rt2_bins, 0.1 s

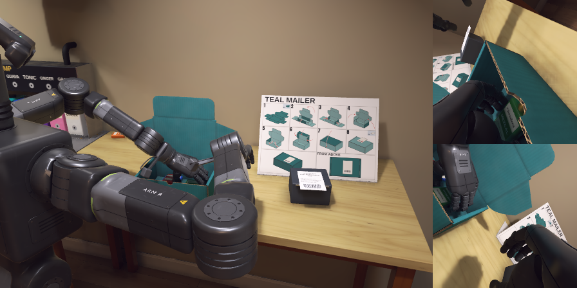R 445 -370 131, 39 -14 -91, 79 55 26, 46, tips 16 16 125, 21 76 126, 4 77 126, -12 77 122, -27 80 110. L 480 -163 21, 40 12 -91, -29 96 0, 61, tips 15 -10 125, 21 -86 125, 4 -84 126, -13 -85 122, -27 -87 110. Base. Camera -322 -750 608, 78 47 -40, 51 -86 -2

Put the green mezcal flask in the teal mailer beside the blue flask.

0 128 128 128 128 128 128 134 128 128 128 128 128 128 128 128 128 128 128 128 128 128 128 128 128 139 128 128 128 95 128 128 128 128 129 128 128 128 128 128 128 128 128 128 128 128 128 128
